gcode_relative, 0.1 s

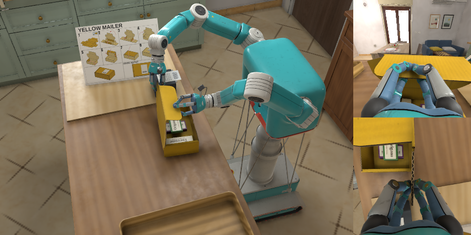R 593 -94 161, 17 42 -89, 66 -72 -21, 0, tips 0 -7 122, 6 0 123, 0 6 123, -8 0 122. L 550 95 217, 100 -1 5, -4 -70 71, 1, tips 0 4 122, 6 0 122, 0 -10 121, -11 0 120. Base. Camera 792 1161 1329, -15 -66 -73, -97 24 -2

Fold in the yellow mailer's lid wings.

T1 G91 G1 X0.0 Y0.0 Z0.0 A0.0 B0.0 C0.0 S0.0
T2 G91 G1 X-0.9 Y0.2 Z6.6 A0.2 B4.6 C0.0 S0.0
